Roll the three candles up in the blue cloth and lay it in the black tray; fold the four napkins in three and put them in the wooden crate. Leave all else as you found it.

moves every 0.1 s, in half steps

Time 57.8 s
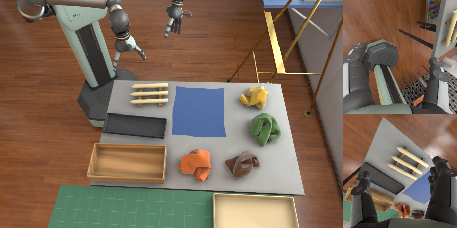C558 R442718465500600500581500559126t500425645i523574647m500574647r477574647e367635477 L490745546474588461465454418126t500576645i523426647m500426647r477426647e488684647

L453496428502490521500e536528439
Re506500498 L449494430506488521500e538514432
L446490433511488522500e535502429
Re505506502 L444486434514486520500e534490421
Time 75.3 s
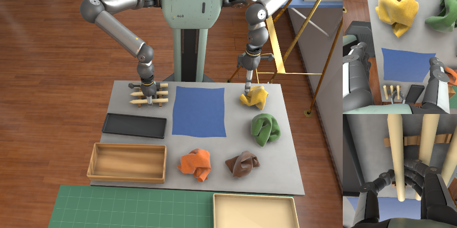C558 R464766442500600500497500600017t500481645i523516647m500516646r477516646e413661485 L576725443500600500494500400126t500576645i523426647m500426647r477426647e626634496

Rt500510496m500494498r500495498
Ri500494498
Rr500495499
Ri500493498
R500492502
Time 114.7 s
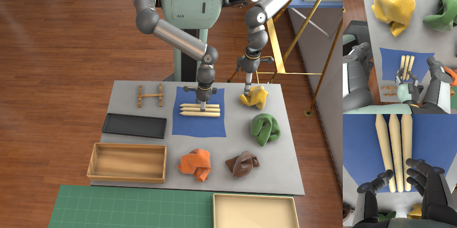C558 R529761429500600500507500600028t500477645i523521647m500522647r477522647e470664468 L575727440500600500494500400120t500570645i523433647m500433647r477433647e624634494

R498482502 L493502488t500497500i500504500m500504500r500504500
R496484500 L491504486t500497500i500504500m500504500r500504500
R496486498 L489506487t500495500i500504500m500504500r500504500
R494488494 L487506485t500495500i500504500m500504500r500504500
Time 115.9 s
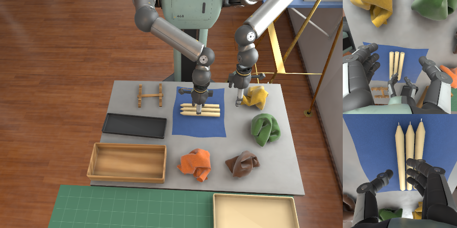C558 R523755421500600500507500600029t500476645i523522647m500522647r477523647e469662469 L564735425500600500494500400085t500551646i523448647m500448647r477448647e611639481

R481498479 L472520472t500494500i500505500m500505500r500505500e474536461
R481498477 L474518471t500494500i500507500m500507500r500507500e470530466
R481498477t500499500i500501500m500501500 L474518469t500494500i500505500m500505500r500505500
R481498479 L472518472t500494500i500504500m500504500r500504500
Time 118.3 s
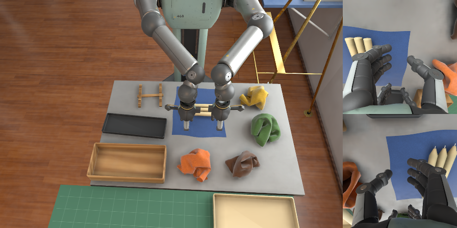C558 R508757400500600500507500600032t500474645i523524647m500524647r477523647e476668468 L542755399500600500493500400032t500524644i523475646m500475646r477475646e582668460

R494524498 L492536494t500498500
R498526502 L498534500t500502500
R498522504 L500530504
R498518506 L500524504
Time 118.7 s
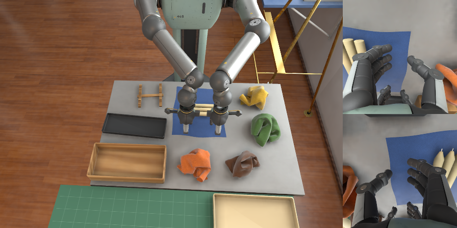C558 R507763400500600500507500600032t500474645i523524647m500524647r477523647e476672468 L542762398500600500493500400032t500525644i523475646m500475646r477475646e581674459

R498512504 L500516504e490504499
R498506504 L500508504
hold
hold
hold
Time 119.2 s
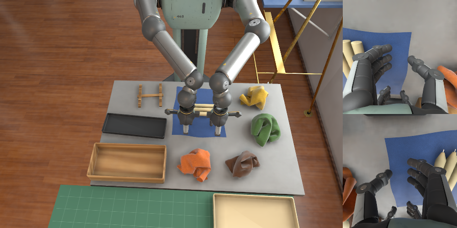C558 R507764400500600500507500600032t500474645i523524647m500524647r477523647e476673467 L542764398500600500493500400033t500526644i523475646m500475646r477475646e581674459

hold
hold
hold
L502498504
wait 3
R498504504 L498502506502502500500
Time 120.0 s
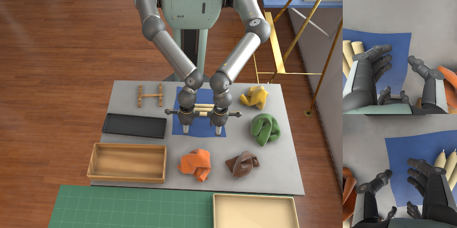C558 R507764400500600500507500600032t500474645i523524647m500524647r477523647e476673467 L542764398500600500493500400033t500526644i523475646m500475646r477475646e581674459

R498510506502502500500 L498510508504502500500
R498516508504502500500 L499516510504500500500e482528495
R498518508506500498500 L499518512506500500500e482532495
R498516508506500498500 L501516512e486526497
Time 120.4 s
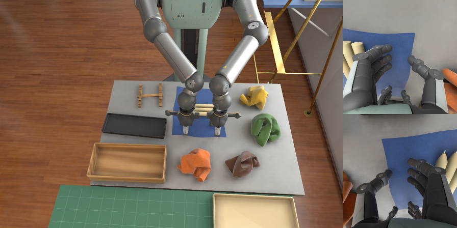C558 R507767401500600503508497600032t500474645i523524647m500524647r477523647e477676467 L542767399500600504492504400033t500526644i523475646m500475646r477475646e579678459

R498512508504500500500 L499512510504500500500
L500506508
hold
L500498504
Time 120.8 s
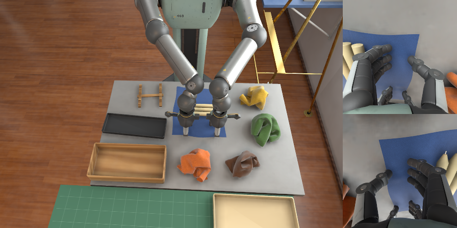C558 R507769401500600505508495600032t500475645i523524647m500524647r477523647e479677467 L542769401500600505492505400033t500526644i523475646m500475646r477475646e579680458

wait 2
R498502504 L500500504
Rt500500501 L500502504
R498504506 L500504504
L500506502
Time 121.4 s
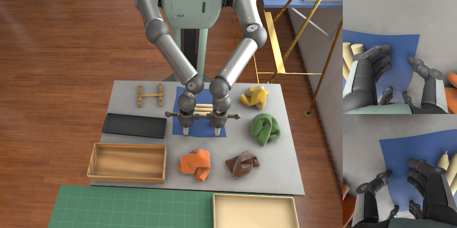C558 R507769401500600504508496600031t500475645i523524647m500524647r477523647e479677467 L542770401500600505492505400033t500526644i523475646m500475646r477475646e579680458

Rt500499501 L500506504
L500506504t500500501
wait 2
Lt500501501
hold
Rt500499500 L500504506t500502501
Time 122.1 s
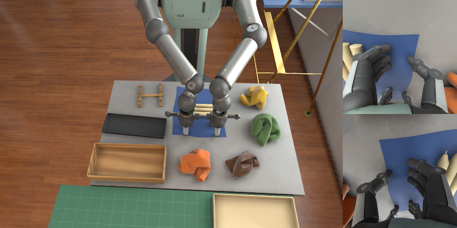C558 R507769401500600504508496600031t500475645i523524647m500524647r477523647e479677467 L542770400500600504492504400032t500525644i523475646m500475646r477475646e579680458

Rt500498500
hold
Lt500502501
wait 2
Rt500500501i500499500m500499500r500499500 Lt500499500i500502500m500502500r500502500
R498504508t500504499i500497499m500497499r500497499 L500504506t500496499
Rt500501501i500498500m500498500r500498500 L500504508t500499500i500500501m500500501r500500501
R499504510t500501500i500499500m500498500r500499500 L500504508t500498500i500503500m500503500r500503500
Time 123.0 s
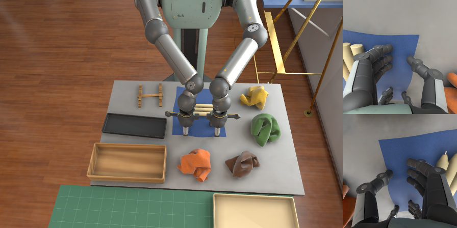C558 R507769401500600504508496600028t500476644i523522646m500522647r477522646e478677467 L542770401500600505492505400029t500524644i523477646m500477646r477477646e580680458

Rt500506498i500497499m500496499r500497499 L500504508t500496499
R499504510t500501500i500499500m500498500r500499500 L501504510t500501501i500501500m500501500r500501500
R499504510t500503501i500496500m500496500r500496500 Lt500498501i500503500m500503500r500503500
R499502510t500500501i500500501m500499500r500500501 L498504508t500498501i500504500m500504500r500504500
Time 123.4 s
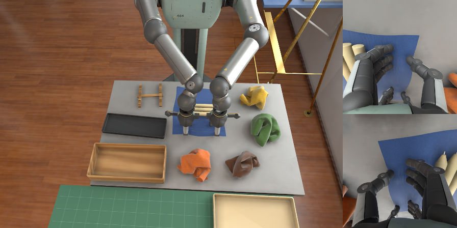C558 R508769402500600504508496600023t500479644i523520646m500520647r477520646e477676467 L542770401500600505492505400026t500522644i523479647m500479647r477479647e581680458

Rt500506499i500497499m500496499r500497499 L498504508t500497501i500505500m500505500r500505500
R498504508t500501501i500498500m500498500r500498500 L501504510t500496501i500504500m500504500r500504500
R499502510t500503501i500495500m500496500r500495500 L501504510t500496501i500504500m500504500r500504500
R499502510t500502501 Lt500498500i500502500m500502500r500502500
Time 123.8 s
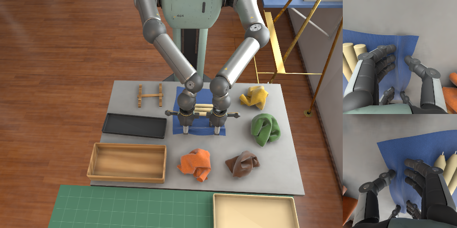C558 R508769403500600504508496600017t500482644i523518646m500516646r477517646e476676467 L542770402500600505492504400016t500518645i523484647m500484647r477484647e582679458

Rt500504500i500496500m500496500r500496500 L500504508t500490496i500506498m500506498r500506498
R498504508t500503499i500498499m500498499r500498499 L501504510t500499500i500501500m500501500r500501500
R499502510t500508498i500496499m500496499r500496499 Lt500497501i500503500m500503500r500503500
R499502510t500501501i500498500m500498500r500498500 L500502508t500498500i500501500m500501500r500501500
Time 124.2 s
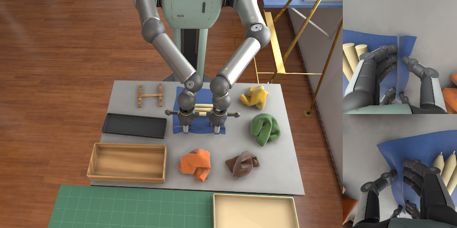C558 R508769404500600505508495600010t500486644i523513646m500513646r477513646e475675467 L542770403500600505492505400009t500513643i523487646m500487646r477487646e583680458

R498502508t500502502i500497501m500497501r500497501 Lt500489496i500507498m500507498r500506498
R498504508t500499501i500501501m500499500r500501501 L500504508t500483491i500510496m500510496r500510496
R499504510t500509497i500496499m500494498r500496499 Lt500485493
R499506510t500517492i500491496m500489496r500491496 L498502506i500506498m500508497r500507498
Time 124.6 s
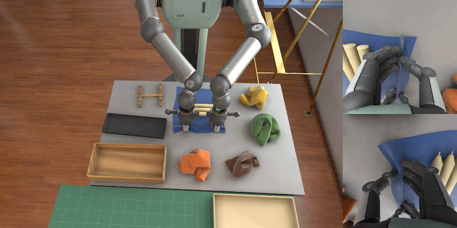C558 R508769405500600504508496600008t500488644i523512646m500513647r477511646e474675467 L542770404500600505492505400000t500506641i523495643m500490645r477495643e583680458

R498504508t500519490i500489495m500487495r500489495 L498502506
Rt500514493i500492497 L500504506m500510498
R498502504r500494498 Lt500488494i500502500
hold
